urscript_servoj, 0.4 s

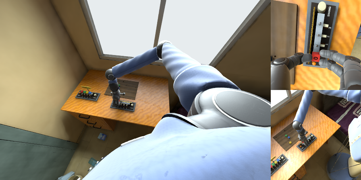R joints 76 34 -106 107 -70 -18 18, 629 -124 829, 0 1 -100, -81 59 1, 19, tips 0 -22 158, 15 20 160, -15 20 160. Torso joints 858. Base. Head -30 53. Camera 122 -43 1665, 52 -30 -80, -50 -87 0
servoj([1.3223, 0.5873, -1.8511, 1.8737, -1.2243, -0.3194, 0.3228])
rq_move(224)
set_thumb([0.000, -0.022, 0.158])
set_index([0.015, 0.020, 0.160])
set_middle([-0.015, 0.020, 0.160])
set_torso([0.858])
set_base([0.000, 0.000, 0.0000])
set_head([-0.5195, 0.9196])

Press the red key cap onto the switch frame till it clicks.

servoj([1.3191, 0.5864, -1.8515, 1.8684, -1.2213, -0.3200, 0.3180])
rq_move(248)
set_thumb([0.000, -0.019, 0.157])
set_index([0.015, 0.016, 0.159])
set_middle([-0.015, 0.017, 0.158])
set_base([0.000, 0.000, 0.0001])
